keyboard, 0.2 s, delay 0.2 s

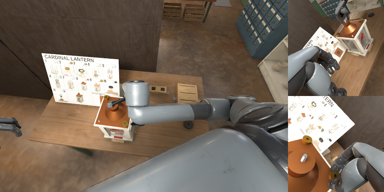R -66 526 321, -2 100 0, -25 0 97, 15, tips 16 28 123, 25 60 125, 6 61 124, -14 43 56. L -434 426 110, 0 100 -1, -60 -1 -80, 45, tips 17 -16 123, 26 -77 125, 6 -77 125, -13 -40 66. Base. Head -23 57. Camera 1594, 0 84 54, 100 0 0

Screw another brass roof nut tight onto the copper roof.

R> d1 x15
